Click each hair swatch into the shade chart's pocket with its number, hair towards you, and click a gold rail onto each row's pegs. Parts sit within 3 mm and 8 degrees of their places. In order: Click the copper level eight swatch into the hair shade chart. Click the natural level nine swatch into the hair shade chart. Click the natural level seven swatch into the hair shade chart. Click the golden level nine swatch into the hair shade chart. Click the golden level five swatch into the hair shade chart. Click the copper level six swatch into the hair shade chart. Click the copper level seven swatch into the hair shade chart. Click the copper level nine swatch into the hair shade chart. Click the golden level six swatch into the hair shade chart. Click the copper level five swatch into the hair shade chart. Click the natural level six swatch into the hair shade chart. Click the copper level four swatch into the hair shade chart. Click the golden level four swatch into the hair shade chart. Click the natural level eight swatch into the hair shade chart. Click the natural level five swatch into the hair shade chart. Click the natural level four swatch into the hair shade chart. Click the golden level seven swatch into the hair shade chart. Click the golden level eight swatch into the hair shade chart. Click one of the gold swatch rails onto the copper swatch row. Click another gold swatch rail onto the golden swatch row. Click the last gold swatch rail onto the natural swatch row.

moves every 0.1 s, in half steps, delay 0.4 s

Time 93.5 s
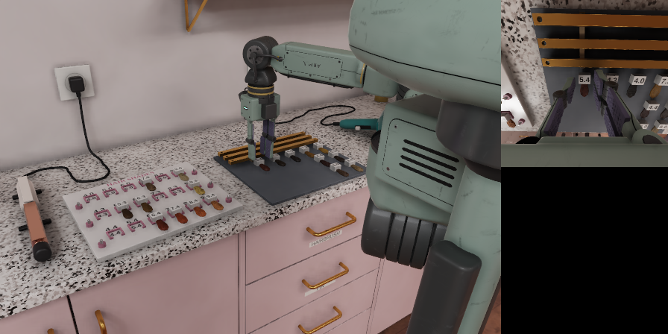C527 R507608487500600500584500554032e584555440

R500502500
R500500500500500500480
hold
hold
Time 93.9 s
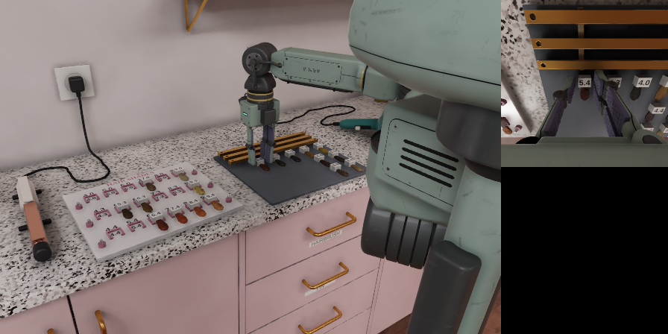C527 R507611487500600500585499552032e584556440

hold
hold
hold
hold
hold
